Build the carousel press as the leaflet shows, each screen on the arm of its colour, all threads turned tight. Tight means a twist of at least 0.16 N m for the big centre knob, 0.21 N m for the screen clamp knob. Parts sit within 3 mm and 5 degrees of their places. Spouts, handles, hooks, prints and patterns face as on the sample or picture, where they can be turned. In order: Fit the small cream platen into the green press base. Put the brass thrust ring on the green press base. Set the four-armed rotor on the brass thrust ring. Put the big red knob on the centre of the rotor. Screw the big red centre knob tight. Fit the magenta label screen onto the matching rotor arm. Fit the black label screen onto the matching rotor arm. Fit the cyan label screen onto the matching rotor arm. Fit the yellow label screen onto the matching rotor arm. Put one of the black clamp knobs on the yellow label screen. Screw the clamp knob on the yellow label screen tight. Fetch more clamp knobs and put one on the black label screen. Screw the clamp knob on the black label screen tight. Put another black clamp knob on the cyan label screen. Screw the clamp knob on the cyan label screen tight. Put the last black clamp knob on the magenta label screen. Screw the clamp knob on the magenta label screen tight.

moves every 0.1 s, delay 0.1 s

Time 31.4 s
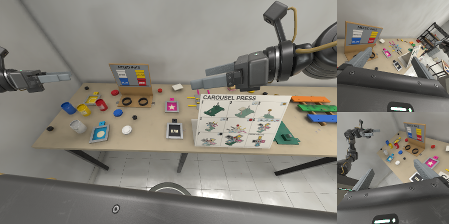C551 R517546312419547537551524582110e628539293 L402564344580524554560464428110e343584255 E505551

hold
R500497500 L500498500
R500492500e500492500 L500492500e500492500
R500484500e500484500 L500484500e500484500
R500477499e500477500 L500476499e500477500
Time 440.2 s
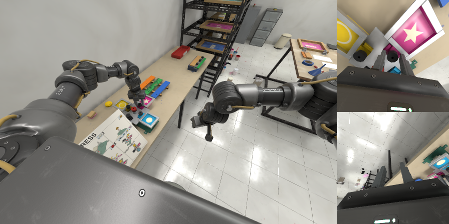C552 R536636330494594533402501479038e597551298 L443661390500600500599500511038e410568346 E520552

L501500499500444500500
L500500500500443500500e500504499
L500500500500444500500e501500501
L501499500500444500500
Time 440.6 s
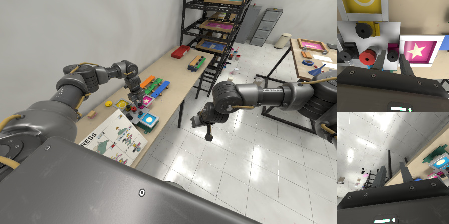C552 R536637330494594533402501479038e597552298 L443662390500600500554500584038e409571345 E520552

L501500499500444500500e500499501
L500500500500444500500
L500500500500443500500e501499501
L500500499500444500500
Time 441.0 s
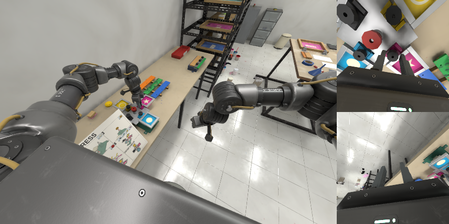C552 R536637330494594533402501479038e597552298 L443662390500600500478500598038e409572345 E520552

L501499499500444500500e500497501
L500500499500445500500
L500499501500454500500
L500500500500465500462e501498501
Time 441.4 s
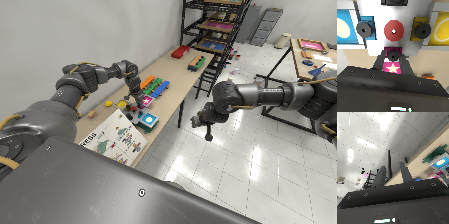C552 R536637330494594533402501479038e597551298 L443661390500600500418500557038e409572345 E520552

L500500500500480500500
hold
hold
hold
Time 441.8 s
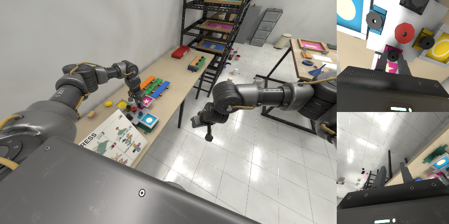C552 R536637330494594533402501479038e597551298 L443662390500600500409500542027e409571345 E520552

hold
L500500500500502500500
L500500500500512500500
L500500500500525500500
L500500500500540500500
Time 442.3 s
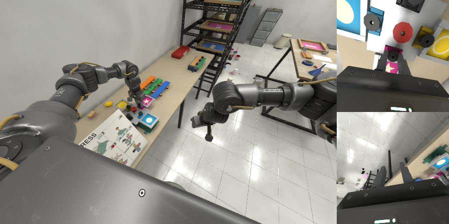C552 R536637330494594533402501479038e597551298 L443662390500600500418500557027e409570345 E520552

L500500500500550500500
L500500500500555500500
L500500500500557500500e503488503
L500500500500557500500
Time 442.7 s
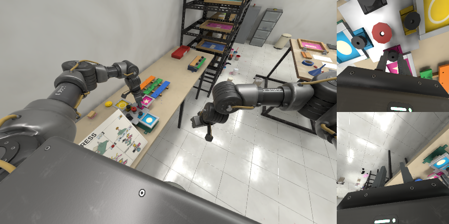C552 R536637330494594533402501479038e597552298 L443662390500600500478500597027e409567346 E520552

L500500500500557500500
L499500500500558500500
L499500501500557500500
L499500501500557501500
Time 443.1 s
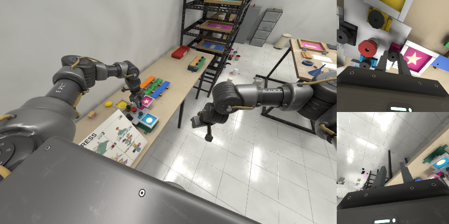C552 R536637330494594533402501479038e597552298 L443662390500600500554500584027e410563347 E520552

L500500501500557501500e507488503
L500500501500556500500
L500500501500556501500
L500500501500557501500
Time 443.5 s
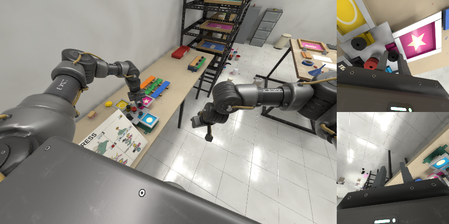C552 R536637330494594533402501479038e597551298 L443662390500600500598500520027e413559348 E520552

L500500501500557500500e503495501
L500500501500556500500e501499500
L500500501500556500500e500502500
L500500501501551500500
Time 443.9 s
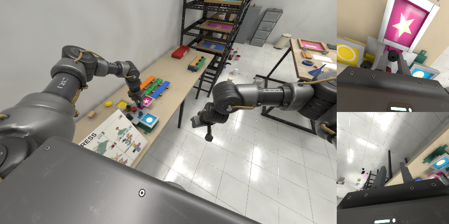C552 R536637330494594533402501479038e597552298 L442662390500600500588500452027e413558348 E520552

L501500501501545500500e499502501
L501500501500538501500
L500500502501532500500
L500500502501527500500e500499501
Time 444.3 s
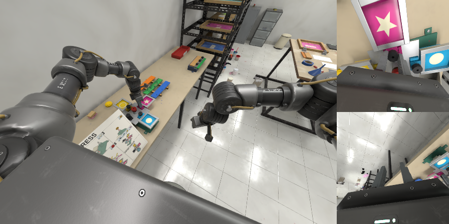C552 R536637330494594533402501479038e597552298 L443662390500600500545500411027e413558348 E520552

L499500502501525500500e497503500
L499500503501522500500
L498500503501518500500
L498500503501512500500
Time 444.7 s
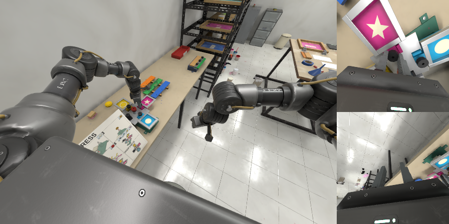C552 R536637330494594533402501479038e597552299 L443662389500600500513500401027e413558348 E520552

hold
hold
hold
L497500504501495501500
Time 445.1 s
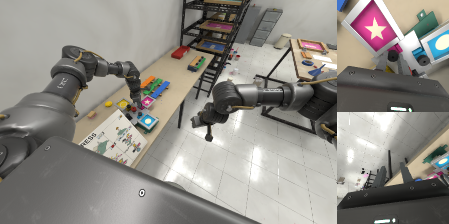C552 R536637330494594533402501479038e597552298 L443662389500600500509500400027e413557348 E520552

L496499503500491500500
L497499503500492500500
L499499501500496501500
hold
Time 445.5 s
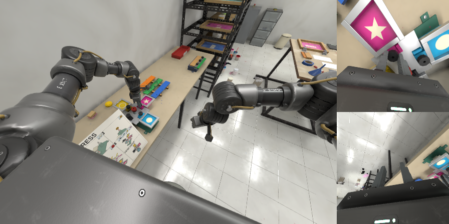C552 R536637330494594533402501479038e597552298 L442662390500600500517500402027e413558347 E520552

L500499500500499500500
hold
hold
hold
hold
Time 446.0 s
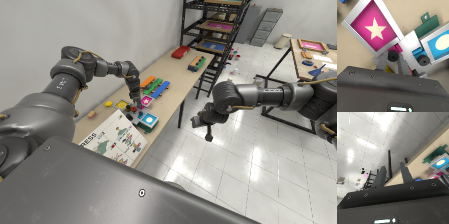C552 R536637330494594533402501479038e597552298 L442662390500600500518500402027e413558347 E520552

hold
hold
L501499500500500500511
hold
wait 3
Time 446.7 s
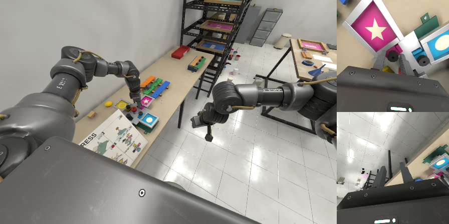C552 R536637330494594533402501479038e597552298 L442662390500600500518500402038e412558348 E520552

L499497500
L499492499
L497484498501498500500
L494477495503496501540
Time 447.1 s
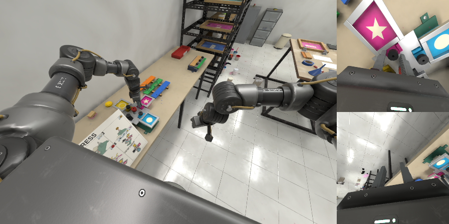C552 R536637330494594533402501479038e597552298 L442659389500600500519500402038e411556347 E520552

L486470491506491501540
L478467486509487501540
L471465482512484500540
L467465479514482499538
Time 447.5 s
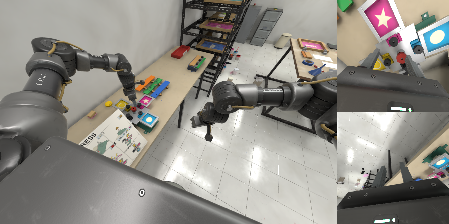C552 R536637330493594533402501479038e597552298 L434646385498599512535512407086e395548341 E520552

L466465478515480498500
L468466480514481498500
L473471483512484498500
L479478486510488498500
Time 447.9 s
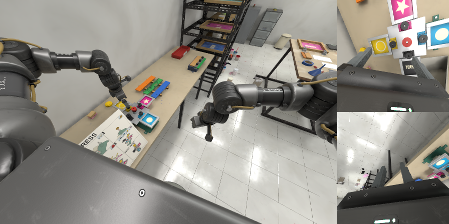C552 R536637330494594533402501479038e598552298 L422633378496595529556527421110e379544331 E520552

L488488492505493499500
L495495497
hold
hold
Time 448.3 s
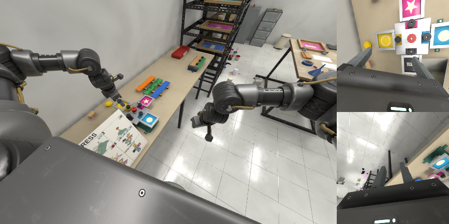C552 R536637330494594533402501479038e597552298 L418629375494593535563531428110e371544324 E520552

hold
hold
hold
hold
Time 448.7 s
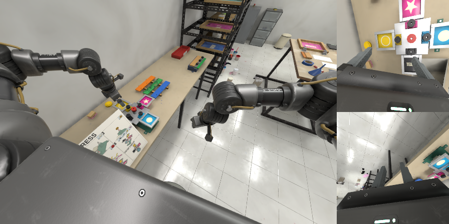C552 R536637330494594533402501479038e597552298 L418629375494593535562531428110e371544324 E520552

hold
hold
hold
hold
hold
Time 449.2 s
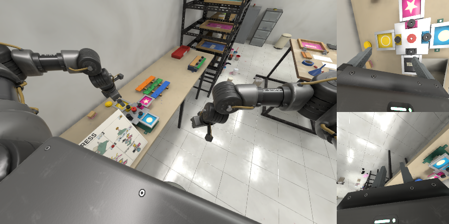C552 R536637330494594533402501479038e597552298 L418629375494593535562531428110e371544324 E520552

hold
hold
hold
hold
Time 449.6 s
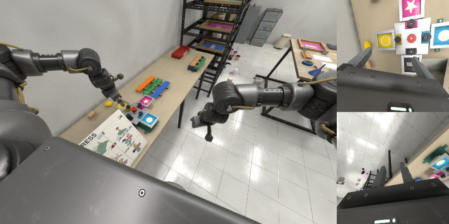C552 R536637330494594533402501479038e597552298 L418629375494593535562531428110e371544324 E520552

done
